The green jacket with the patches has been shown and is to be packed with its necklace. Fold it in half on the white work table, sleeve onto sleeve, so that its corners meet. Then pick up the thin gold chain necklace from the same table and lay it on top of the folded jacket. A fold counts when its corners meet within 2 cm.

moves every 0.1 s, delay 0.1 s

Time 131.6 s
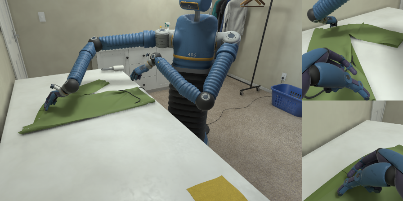C527 R335664540446574460441500581014t517520644i515564642m506535580r491532570e396586656 L473647628473586542584500554026t516488644i515429642m506466581r491469570e585645532

R502497502
hold
hold
hold
R501499500t499496499i500502500
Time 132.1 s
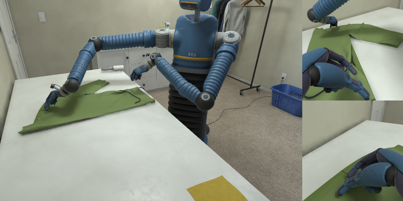C527 R335664541446574460441500581014t517520644i515564642m506535580r491532570e396586657 L473647628473586542584500554026t516488644i515429642m506466581r491469570e585645532

R502501500
R503502500
R504503501
R504503501t498497499
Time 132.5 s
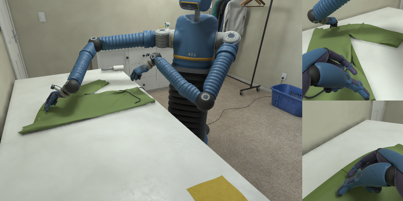C527 R335665541446574460441500581016t517519644i515566642m506535580r491532570e396586656 L473647628473586542584500554026t516488644i515429642m506466581r491469570e585645532

R503503500
R502502500
R502501500
hold
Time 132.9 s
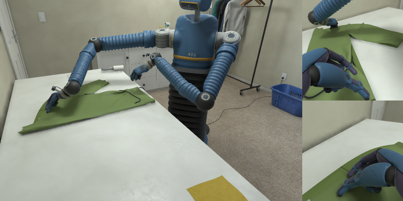C527 R336667541446574461441500581016t516519644i515566642m506535580r491532570e396587656 L473647628473586542584500554026t516488644i515429642m506466581r491469570e585645532

R501499501t499498500m501500500
R501499501
R501500501
Rt498499500
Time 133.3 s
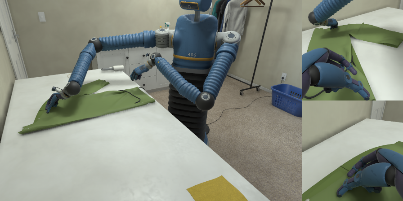C527 R336668541446574460441500581017t517518645i515566642m506534580r491532570e396587656 L473647628473586542584500554026t516488644i515429642m506466581r491469570e585645532

R501499500t497499500
R501499500t497498500
R501500500t496498500
hold
R501497501t496498499
Rt495497499
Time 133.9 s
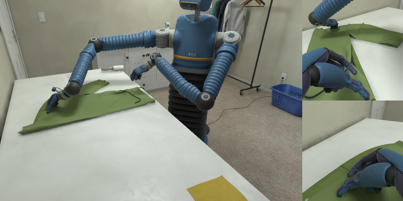C527 R336669541446574460441500581017t517518645i515566642m507534580r491532570e396588656 L473647628473586542584500554026t516488644i515429642m506466581r491469570e585645532

R501498500i499500500
hold
Rt495498499
hold
Ri501500500
Rt495497499
R502499500t496500500i500498500
Rt499505500i500495500
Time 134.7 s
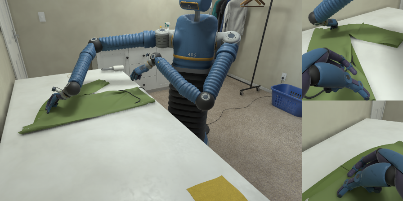C527 R336668541446574460441500581017t516518644i515566642m506534580r491532570e396588656 L473647628473586542584500554026t516488644i515429642m506466581r491469570e585645532

R501499501i500495500
R501499501t499505500i500494500
Rt498505500i500494500
Rt498505500i500494500
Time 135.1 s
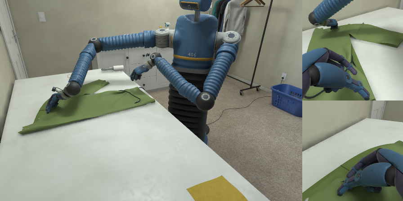C527 R336669541446574460441500581013t517521645i515562643m507535580r491532570e396588656 L473647628473586542584500554026t516488644i515429642m506466581r491469570e585645532

Rt498505500i500493499
Ri500492499
Rt498505500i500493499
Ri500493499
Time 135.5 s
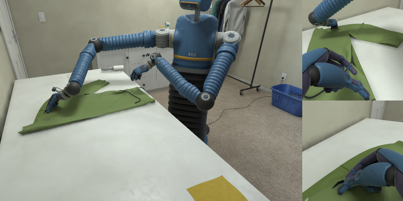C527 R336669541446574460441500581008t517523645i515556643m507535580r491532570e396588656 L473647628473586542584500554026t516488644i515429642m506466581r491469570e585645532

Ri500493499
Rt497505500i500498499
hold
hold
hold
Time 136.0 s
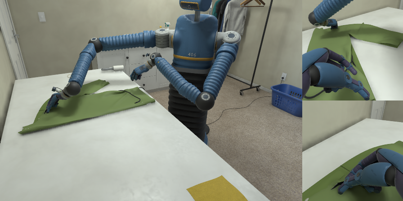C527 R336668541446574460441500581005t517524645i515553643m507535580r491532570e396588656 L473647628473586542584500554026t516488644i515429642m506466581r491469570e585645532

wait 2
Rt498506500i501492497
Rt499525499i503477489m500499497r500500497
Rt501543494i506465479m500500496r500500496
Rt501548489i507466476m500500496
Ri507466477m500500496r500501496
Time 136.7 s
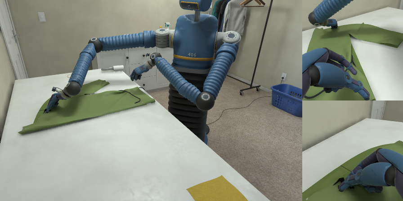C527 R336668541446574460441500581000t518530645i515546640m507535578r491532568e396588656 L473647628473586542584500554026t516488644i515429642m506466581r491469570e585645532

Rm500500496
Rt501547489i507465477m500500496r500501496
Rm500500496r500501497
Rm500500496r500501497
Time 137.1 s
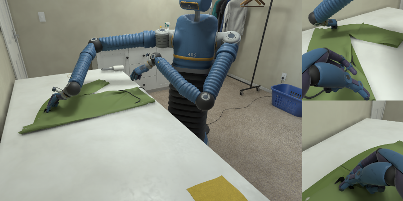C527 R336669541446574460441500581000t518530645i516546640m506537575r491533563e396588656 L473647628473586542584500554026t516488644i515429642m506466581r491469570e585645532

R500497500m500500496r500501497
R500495499m500500496r500501497
R499493497r500502498
R498492493500500500500m500500496
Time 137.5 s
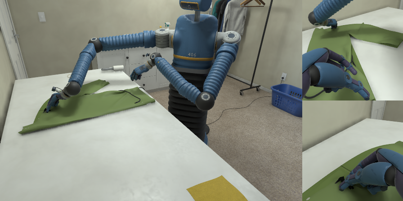C527 R336668540446574460441500581000t518530645i515546640m506537572r491534559e396588656 L473647628473586542584500554026t516488644i515429642m506466581r491469570e585645532

R496492489
R495494485m500500496
R495496484
R495498484m500500497
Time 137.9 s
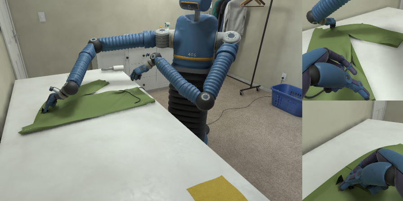C527 R334666536446574460441500580000t518531645i515546640m506537570r491536558e396588652 L473647628473586542584500554026t516488644i515429642m506466581r491469570e585645532

R495499485m500500497
R495500488
R497500491
hold
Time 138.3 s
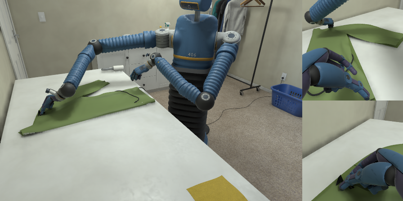C527 R332667530446574460441500581000t518531645i515546640m506537568r491536558e397589646 L473647628473586542584500554026t516488644i515429642m506466581r491469570e585645532

hold
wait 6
Rt501544490i507466478
Rt499525497i503482490m500498503r500498504
Rt497499500i500507500m500499505r500496508
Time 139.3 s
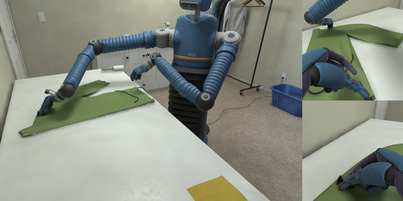C527 R332667529446574460441500580000t518531645i515546640m506537568r491536558e397590644 L473647628473586542584500554026t516488644i515429642m506466581r491469570e585645532

Rt496487500i498519502m500498506r500498507
Rt497484499i496520502m500499505r500499507
R501498501i498513502r500499505
Rt499495499i500503500m501500503
